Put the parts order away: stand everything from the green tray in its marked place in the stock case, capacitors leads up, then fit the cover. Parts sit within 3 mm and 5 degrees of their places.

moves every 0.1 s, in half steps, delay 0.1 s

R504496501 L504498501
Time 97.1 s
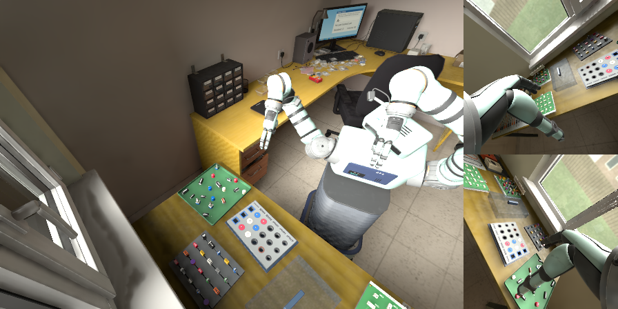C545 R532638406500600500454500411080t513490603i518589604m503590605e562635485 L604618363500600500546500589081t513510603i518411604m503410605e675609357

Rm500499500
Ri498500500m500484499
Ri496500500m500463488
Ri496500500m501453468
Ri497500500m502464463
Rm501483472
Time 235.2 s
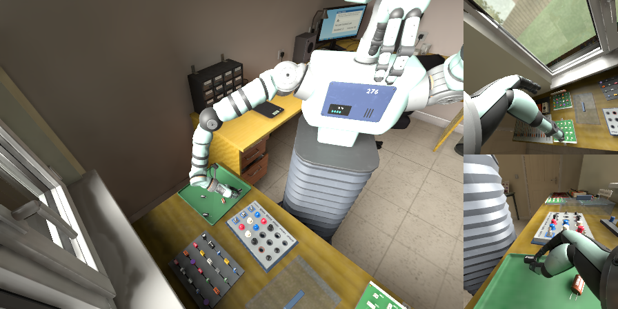C545 R499713399561567541555500417005t513527604i513551605m505537558e479618416 L557537332500600500530500595081t513510603i518411604m503410605e633523360

R544464448480508530500
R544466451480508530500t501505499i501495499m500500499
R542468454482506530500
R541470456482506530500
R541472456481508531500t501504499
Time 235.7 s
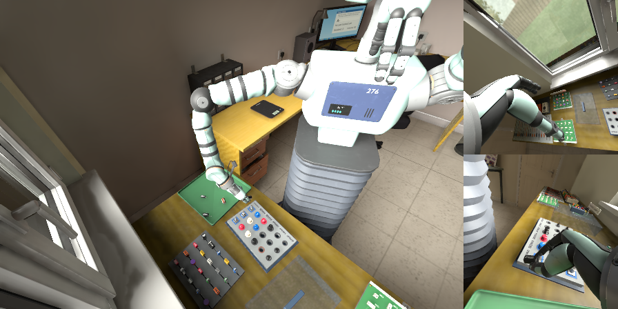C545 R511704383539590522549500413005t513527604i513551605m505537557e473600420 L557536332500600500530500595081t513510603i518411604m503410605e633522360

R539474457481508531500i500496499
R541476459483506533500
R542478457483506533500
R539482457484506531500
R541484456484508531500
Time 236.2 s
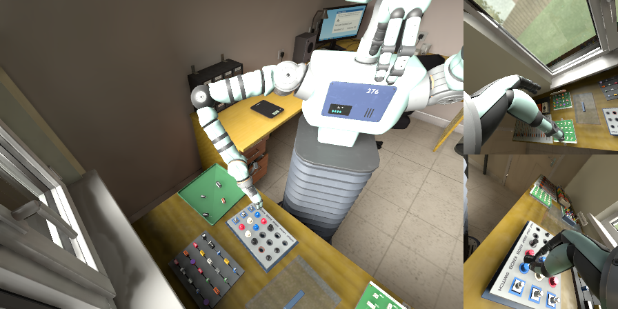C545 R521698371511599505544499410005t514527604i513551605m505537557e472601427 L557536332500600500530500595081t513510603i518411604m503410605e633522360

R542484454483508533500
R540482453484506534500
R542482451484506534500t500506499i501494498
R544484451484508534500t500505499i501495499e530560449
R546488452484508534500e538562443
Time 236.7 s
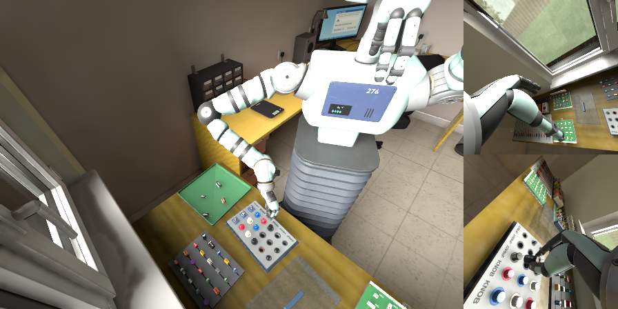C545 R531694357480598490538499408005t513527604i513551605m505537557e477615422 L557537332500600500530500595081t513510603i518411604m503410605e633523360

R543500453486506535500t500506498i501495498m500500499
R539516457486506535500
R526544475487506534500
R514564493490506531500
R506560502493504520500e542544494
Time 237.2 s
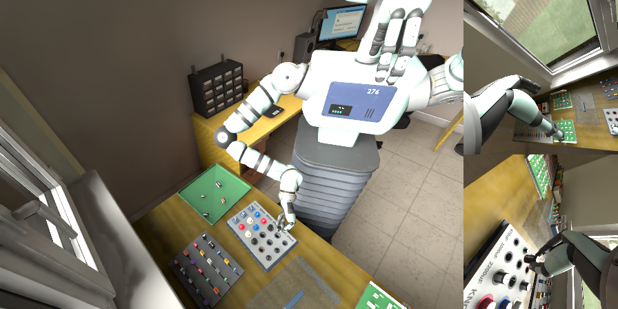C545 R540700346451585481532498405004t513527604i513551605m505537556e490635409 L557537332500600500530500595081t513510603i518411604m503410605e633523360

R502546504
R500524503
Rt500504499i500495499
hold
Rm500500501
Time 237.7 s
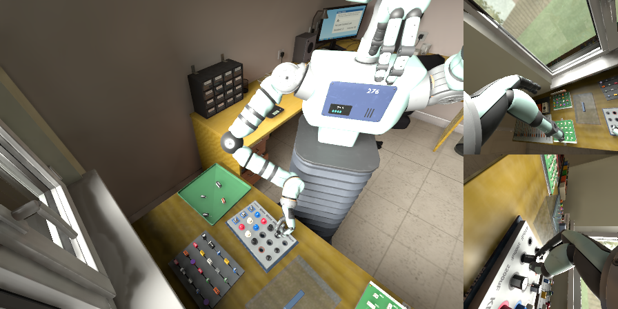C545 R540709346445581480531498405004t513527604i513551605m505537556e497641409 L557537332500600500530500595081t513510603i518411604m503410605e633522360

hold
R502500501500500497500
R502502501500500494500
R502504501500500494500
R502506501
R502508501
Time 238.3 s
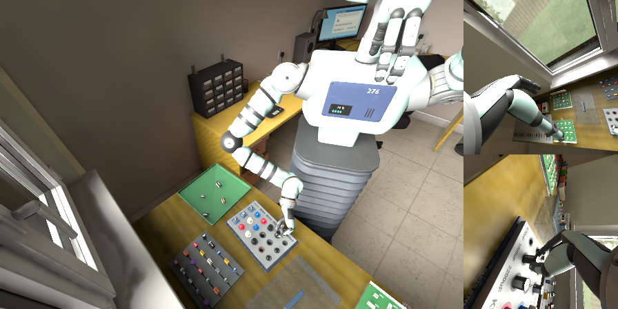C545 R540710346448583480531497405004t513527604i513551605m505537557e496641409 L557537332500600500530500595081t513510603i518411604m503410605e633522360

R502508501
R502508501
R503508503
R503506503
R502502501
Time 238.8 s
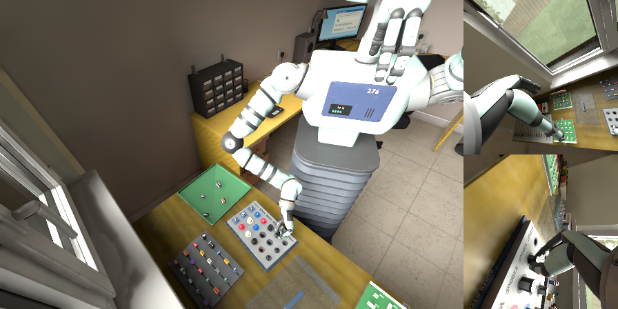C545 R540713346448583480531497405004t513527604i513551605m505537557e497642409 L557537332500600500530500595081t513510603i518411604m503410605e633522360

hold
hold
Rt501503499i501496499
Rt500501500i500499500
Rt500499500i500501500
Rt500499500i500501500
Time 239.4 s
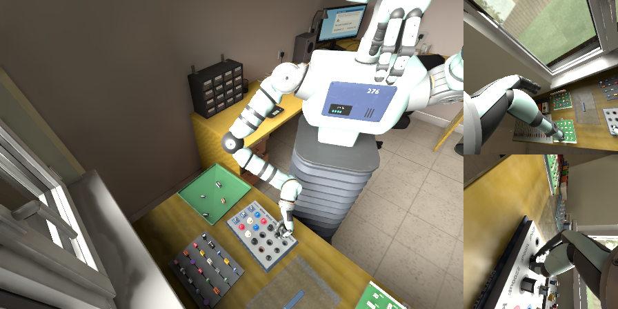C545 R539713346448583480531497405005t513526604i513552606m505537557e497642409 L557537332500600500530500595081t513510603i518411604m503410605e633522360

Rt500498500i500502500
R503492500t500498500i500503500
R504472501t500495500i500506500
R503450503t500493500i500508500m500499503e484484497
R500426503500504506500e483482498
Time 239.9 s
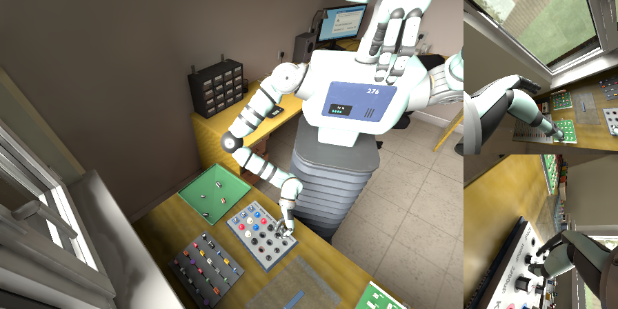C545 R540709346448583480531497405012t513522604i513556606m505537557e496641409 L557537332500600500530500595081t513510603i518411604m503410605e633522360

R492414506499510510500t500496500m500499503e486488507
R465438525498514511500m500500503e479490527
R435472545497516513500e471486546
R420494553497518516500m500501502e470484553
R415506556497520516500e474484554
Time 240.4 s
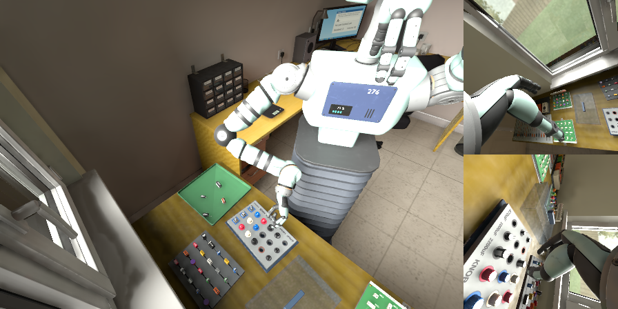C545 R529695353439578485521498402019t513517604i513562606m505536562e490637415 L557537332500600501530500595081t513510603i518411604m503410605e633523360

R416510555500520516500e479484553
R418508556500520516500e481484550
R419508554498520517500e482482545
R418512553501520517500e486484541
R418514553501522517500e489484538
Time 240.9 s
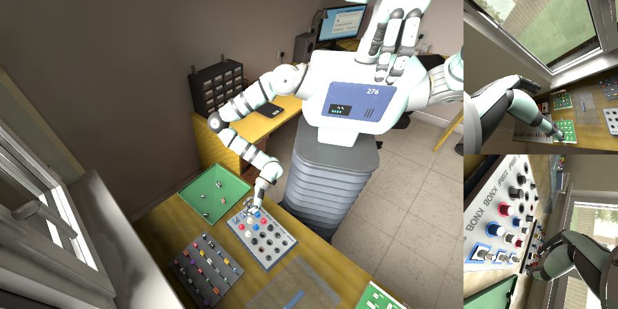C545 R505698369427568497502498400019t513517604i513562606m505537562e483632429 L557537332500600500530500595081t513510603i518411604m503410605e633523360

R419518554501522517500e493488533
R419520554503520515500e495490530
R418520553503520515500e496490526
R418520553503520515500e497492521
R419520552504518514500e497492519
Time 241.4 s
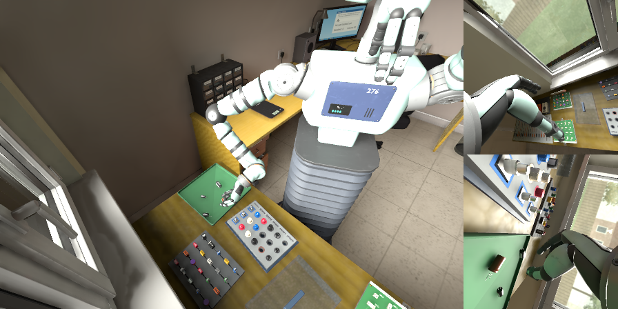C545 R483703382419557512485499401019t513517604i513562606m505537562e481628438 L557537332500600500530500595081t513510603i518411604m503410605e633523360

R424520548505516512500e498496514
R431518546504514511500e498496511
R448516537502510507500
R465512525500506506500
R484506513
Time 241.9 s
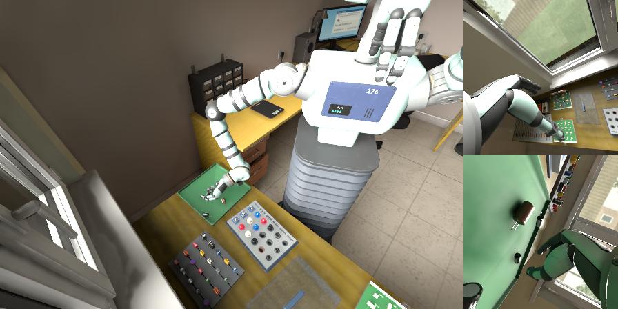C545 R461710396416548526471500404019t513517604i513562606m505537562e481627442 L557537332500600500530500595081t513510603i518411604m503410605e633523360

hold
hold
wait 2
R503506500513494498500t500505500i500494500
R503516500524488494500
R503522500526490494500i500494500
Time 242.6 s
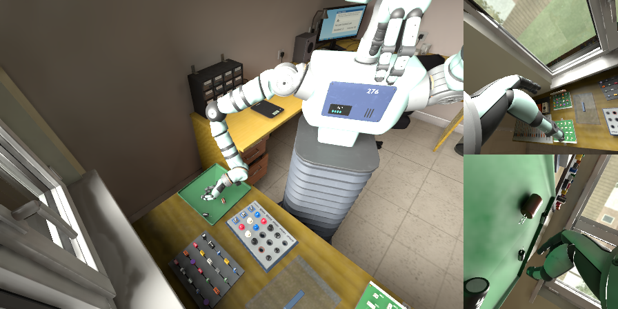C545 R460711397415546526472504404018t513518604i513561606m505537562e481627442 L557537332500600500530500595081t513510603i518411604m503410605e633523360

R504522498525492492500t500504500i500494500
R504516498519496493500t500504500i500494500
R503510500511500496500i500494500
R502504501506500500500t499504500i500493500
Rt500504500i501493500
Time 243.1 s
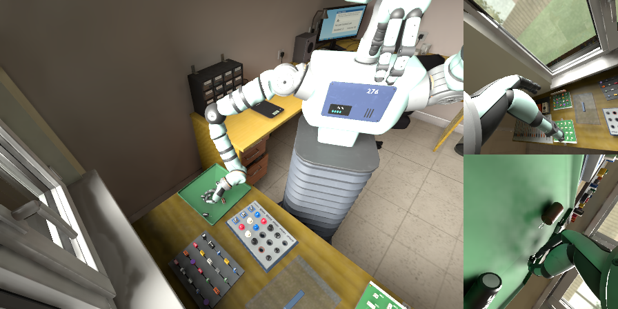C545 R460717396416546530479524405007t513525604i513551606m505537562e481627438 L557537332500600500530500595081t513510603i518411604m503410605e633523360

Rt500504500i501493499
R503496500t500501500i501496499
Rt500505499i501494498m500500499
Rm500500497
Rt501507498i501494498
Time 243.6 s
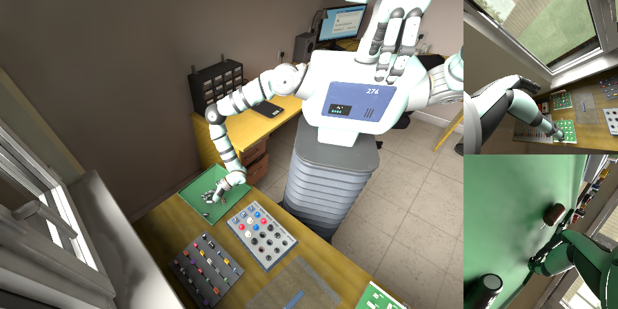C545 R460717396416545531479525405002t513526605i514546606m505537562e481627437 L557536332500600500530500595081t513510603i518411604m503410605e633523360

Rm500500497
Rm500500497
Rt501505499
hold
hold
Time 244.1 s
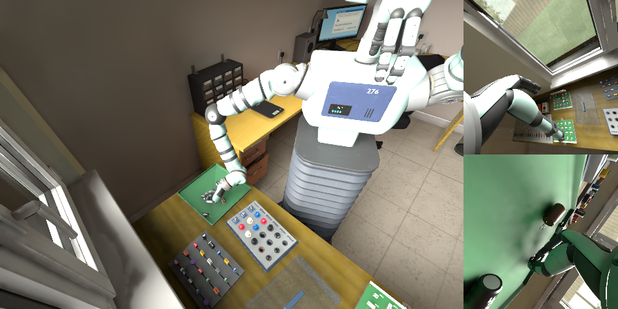C545 R460717396416545531479525405001t513527605i514545606m505537558e481627437 L557537332500600500530500595081t513510603i518411604m503410605e633523360

R507474498497496497500i500495499e489476501
R516454493494492492500
R534454482492484485500t500503499i500496499
R550464469491478479500t500502500i501496499
R556474466494476476500t500503500
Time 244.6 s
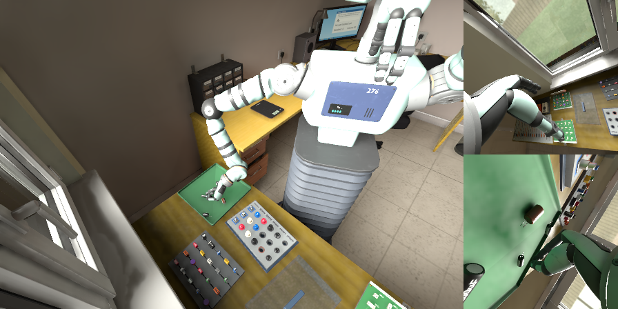C545 R463712395417550525484523404000t513531604i514541605m505537557e477620439 L557537332500600500530500595081t513510603i518411604m503410605e633522360

R537486479497484485500t500504499i501496499
Rt500505499
R503496500498498499500t500506498m500500499
Rt500506499
Rt500505499i500498499
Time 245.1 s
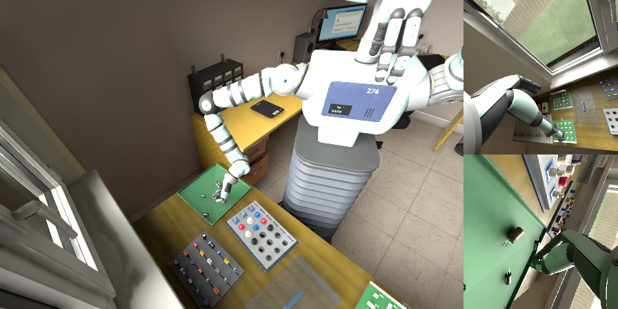C545 R472708389422562512501520402000t513531604i515540604m505537557e476615439 L557537332500600500530500595081t513510603i518411604m503410605e633522360

R499496504497502500500t500504499i500499499
R490494512491506498500t500498499i499506501m500500502
R480494520485510495500t500490500i498517502m500500505
R476496525484512494500t500486500i498522502m500500505
R476498525484514494500i499519500m500500504
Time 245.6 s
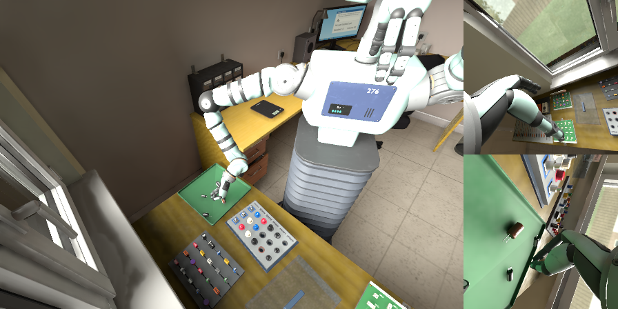C545 R470708390423563511498515401000t513530604i515541605m505537557e476614441 L557537332500600500530500595081t513510603i518411604m503410605e633522360

R475500523481516494500i499511499
R476504522484516494500
R479506521491514495500i499501499
R483506517495510496500
R492502509i500499500
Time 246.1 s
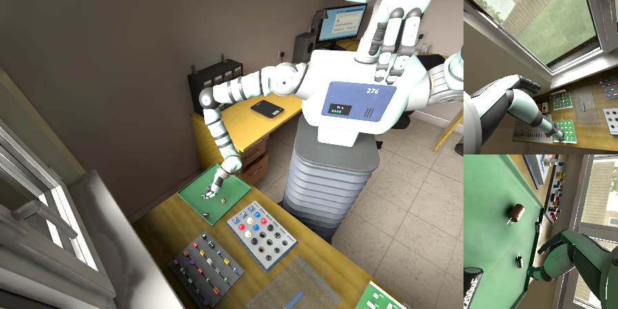C545 R462709397429570512483501401020t513517604i512562605m505537562e476613446 L557537332500600500530500595081t513510603i518411604m503410605e633522360

R500498503500502500500
hold
hold
R503508500t500504500i500496500
R501518498500502500500t500505500i500494500
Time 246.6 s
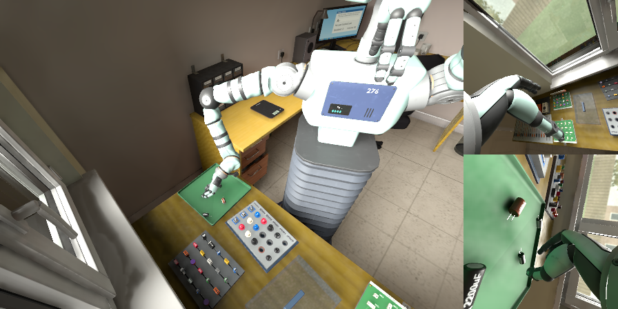C545 R461710398430571513481500402020t512516604i513562605m505537562e476614446 L557537332500600500530500595081t513510603i518411604m503410605e633522360

R501522498t500505500
R503524500500502500500t500504500i500494500
R502520501t500504500i500494500e505518488
R502512501t500504500i500494500
R503504500t500504500i501494500
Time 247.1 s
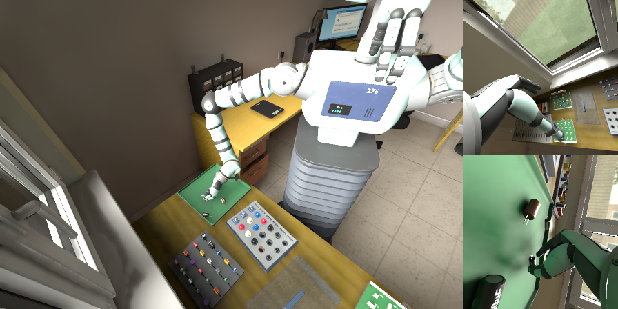C545 R461716398431571515479500402011t513522604i513555606m505537562e478619444 L557537332500600500530500595081t513510603i518411604m503410605e633523360

Rt500505500i501494500
Rt500505500i501494500
Rt500503500i501494500
Rt501504499i501494498m500500499
Rm500500497
